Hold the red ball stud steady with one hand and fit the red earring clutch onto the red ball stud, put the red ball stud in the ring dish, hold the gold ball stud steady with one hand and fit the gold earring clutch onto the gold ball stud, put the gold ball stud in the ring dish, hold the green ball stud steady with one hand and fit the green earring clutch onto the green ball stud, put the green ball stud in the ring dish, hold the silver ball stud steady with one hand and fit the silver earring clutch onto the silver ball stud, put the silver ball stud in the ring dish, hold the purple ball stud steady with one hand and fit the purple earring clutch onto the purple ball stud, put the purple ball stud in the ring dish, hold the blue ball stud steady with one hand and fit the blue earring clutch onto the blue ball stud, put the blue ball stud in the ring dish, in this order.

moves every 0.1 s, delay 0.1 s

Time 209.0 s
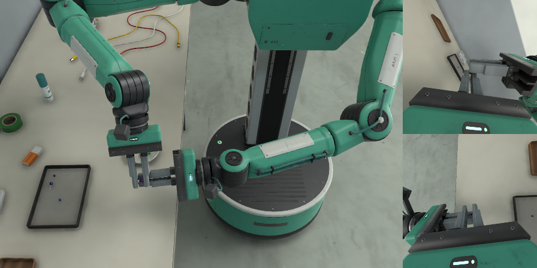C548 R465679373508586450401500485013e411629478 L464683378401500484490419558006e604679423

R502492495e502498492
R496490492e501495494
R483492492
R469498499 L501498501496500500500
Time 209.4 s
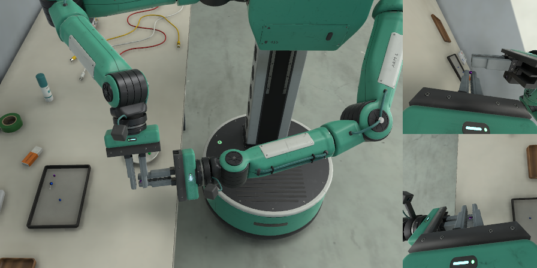C548 R464677370508586450401500485013e411628476 L464683378401500484490419558006e604679423

R459504509 L501499501488500498500
R454508517498501500500 L501499501480500497500
R454509521497503500500 L502499500473500496500
R455510523496504500500 L502500500470500496500
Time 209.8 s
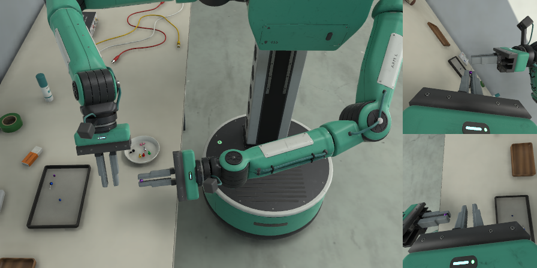C548 R446679374508585448401500486013e409627486 L464683378401500484488434574006e604679423

R455510523495505500500 L502499499469500496500
R455511523495506500500 L501499500469500496500
R456512524495506500500 L501499500469500495500
R456513524495505500500 L501500499473500496500
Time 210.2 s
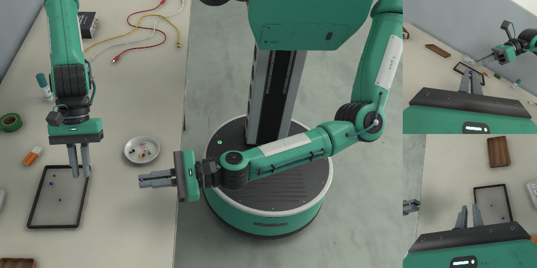C548 R427684383504581442400500494013e408623502 L464683377401500484485474595006e603683427

R457514524495505500500 L502499499480500497500
R459518523495505500500 L502499500488500499500
R462524521496504500500e501499513
R472526515
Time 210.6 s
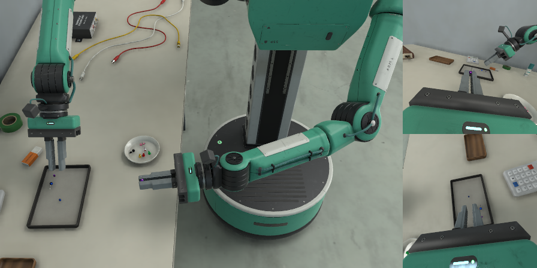C548 R406693394499577436400500501013e409619516 L465684377401500484484500599006e601685429

R487523507
R498516503 L501499501
R502506501
hold
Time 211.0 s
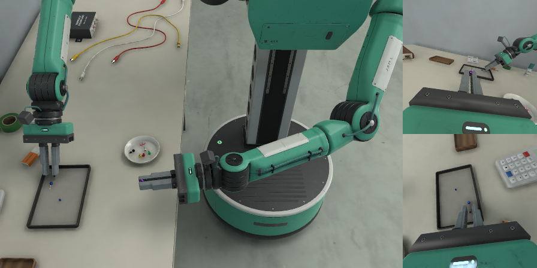C548 R403701395499576436400500501013e409619514 L464684377401500484484500599006e601685430

hold
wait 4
R502498500
hold
hold
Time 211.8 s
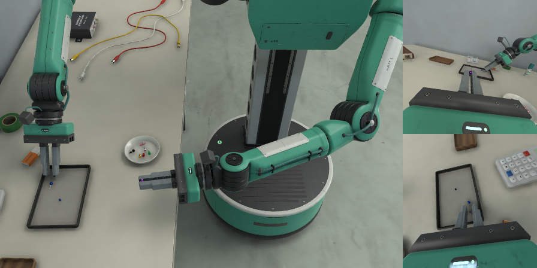C548 R403701395499577436400500502013e409619514 L464684377401500484484500599006e601685430

hold
R502500500
R503501500
R502503500
R502503501
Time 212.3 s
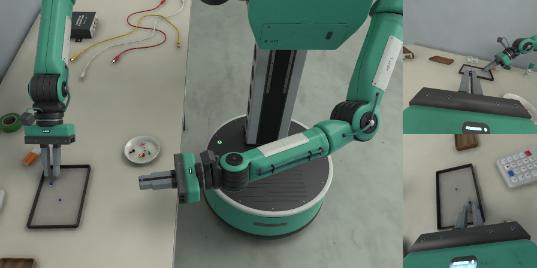C548 R403701395499577436400500501013e409619514 L464684377401500484484500599006e601685430

R501502501
R501501501
hold
hold
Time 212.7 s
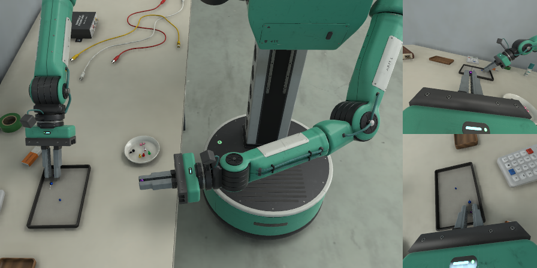C548 R403703395499576436400500501013e409620513 L464684377401500484484500599006e601685430

hold
hold
hold
R501499501500501500487
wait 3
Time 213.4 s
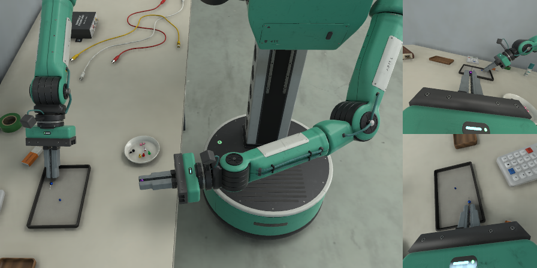C548 R403703395499577436400500502004e409620513 L464684377401500484484500599006e601685430

R503492500
R504479499
R512469496499499500500
R526465492499497500500
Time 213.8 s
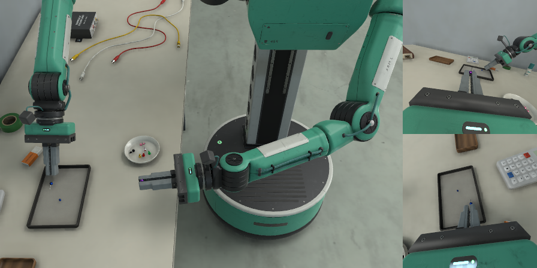C548 R404698394499577436400500502004e409619514 L464684377401500485485500599006e601685430

R538466488499495500500
R544470485498493500500
R546473484497492500500
R546474484496491500500
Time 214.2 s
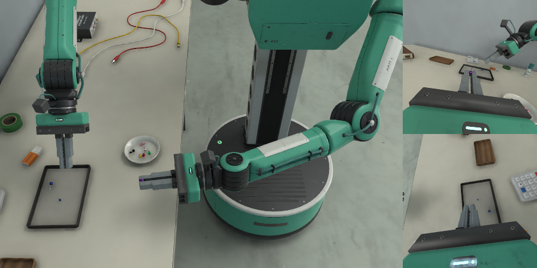C548 R422683388505575434400500493004e409619513 L465684377401500484484500599006e601685430

R546475485496491500500
R548477485497491500500
R548479484497492500500
R549482484498493500500
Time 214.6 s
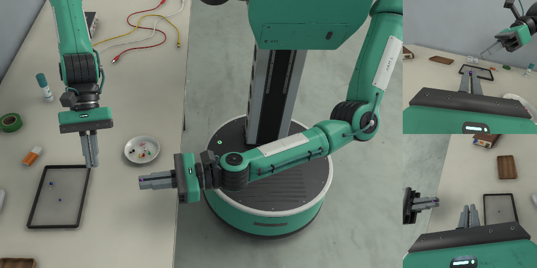C548 R439675382512572432402499482004e408620509 L464684377401500484484500599006e601685430

R543489486499496500500
R532497490499498500500
R519501495
R508500499
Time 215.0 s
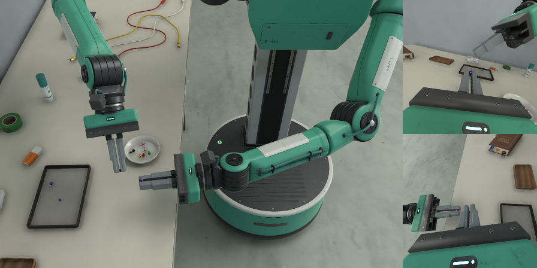C548 R455672377516571431403498476004e408623498 L464684377401500484484500599006e601685430

hold
R501499501
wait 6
R500499502
hold
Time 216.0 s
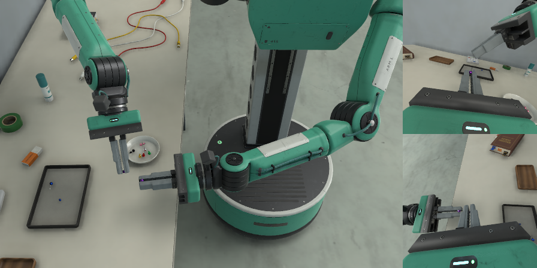C548 R456672376516571431403499476004e408624497 L464684377401500484484500599006e601685430

hold
hold
R511499500
R521499500500500499500
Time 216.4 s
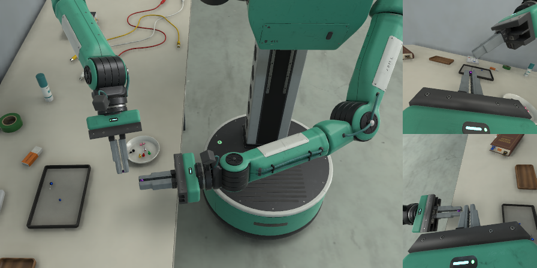C548 R456672377516571431403499476004e408624497 L464684377401500484484500599006e601685430

R523499500
R519499500
R513500500
R506500500
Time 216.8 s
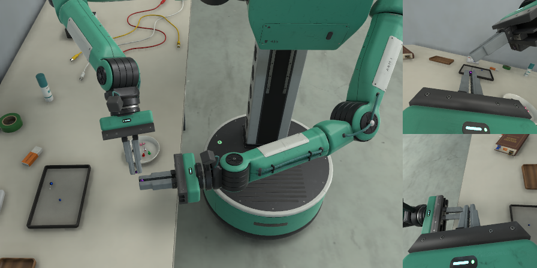C548 R464673376516571431403499476004e408625493 L464684377401500484484500599006e601685430

R502501501
R502502501
hold
hold
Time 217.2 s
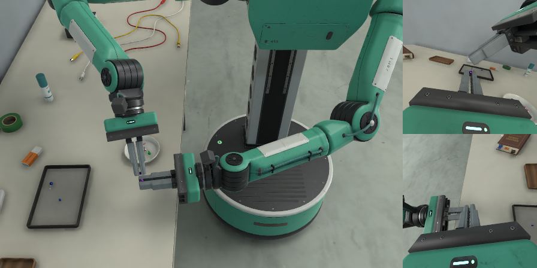C548 R465674376516571431403499476004e408626492 L464684377401500484484500599006e601685430

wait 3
R501499501
R501500500
R501501500
R501502500
R501502501
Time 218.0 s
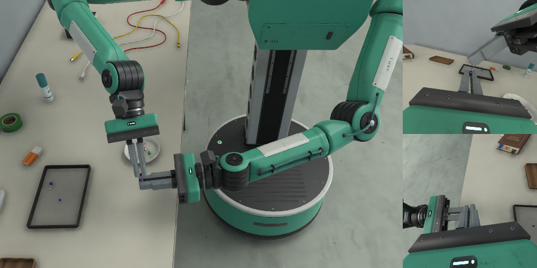C548 R465674376516571431403499476004e408626492 L464684377401500484484500599006e601685430

R501502501
R501502501
R501502501
hold
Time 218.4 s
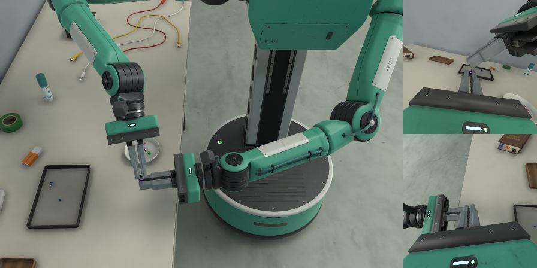C548 R465676376516570431403499476004e408626492 L464684377401500485485500599006e601685430

L501498501
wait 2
R501501501
R501502501
R501502501
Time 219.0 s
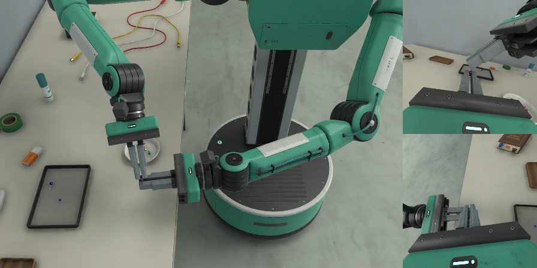C548 R465676375516570431403499476004e408626491 L464684377401500485485500599006e601685430

R501502501
R501502501
R501502501
hold
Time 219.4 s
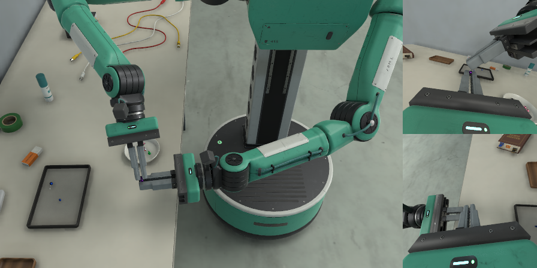C548 R465677375516570431403499476004e409626491 L464684377401500484484500599006e601685430

hold
hold
R501502501 L501497501500500500500
R501503501
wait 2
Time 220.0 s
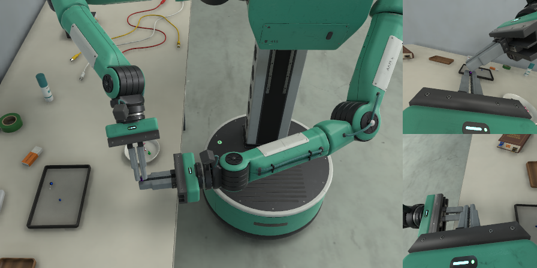C548 R465677375516570431403499477004e409626491 L464684377401500485485500599006e601685429

hold
R501498502
hold
R501497501
R501498501
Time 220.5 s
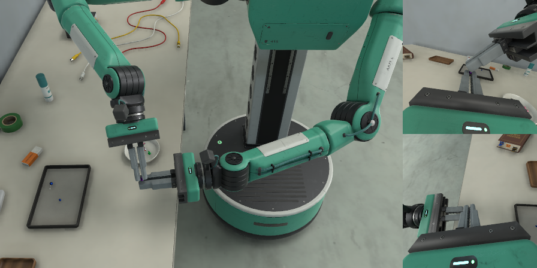C548 R465677375516570431403499477004e409626491 L464684377401500485485500599006e601685429

hold
hold
L501499501500500500514
L501499501500500500512
hold
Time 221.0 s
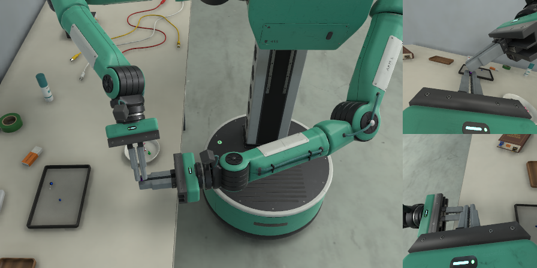C548 R465677375516571431403499476004e409626491 L464684377401500485485500599017e601685429

hold
R498496500
R493493500
R489492504
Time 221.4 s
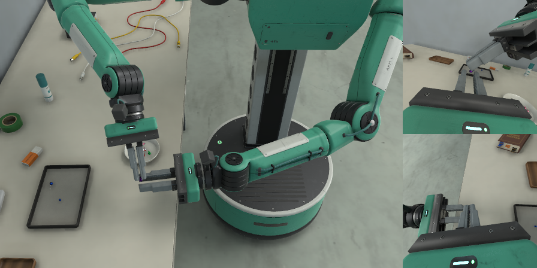C548 R464677375516571431403499476004e408626491 L464684377401500485485500599018e601685429

R487493511
R488499524498500500500
R492507537497499499500e499489540
R495512546496499499500e501489546
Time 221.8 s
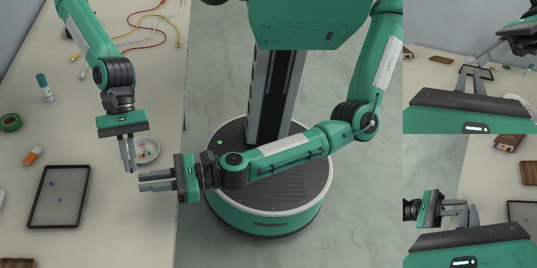C548 R459676382516569430403499476004e408623499 L464684377401500485485500599018e601685429

R497514548495499498500
R498515548494499498500
R498518547494499498500
R498522543495499498500
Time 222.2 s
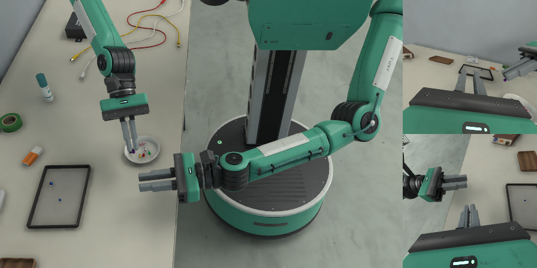C548 R457682402519563425403499475004e410618520 L464684377401500485485500599018e601685429

R498528538496499499500e509509534
R499529528e507521526
R500525514499499500500
R501517504
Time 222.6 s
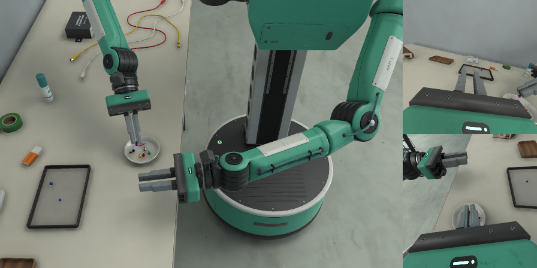C548 R456694415520559422403500474004e414620535 L464684377401500485485500599018e601685429

hold
hold
hold
R501499501
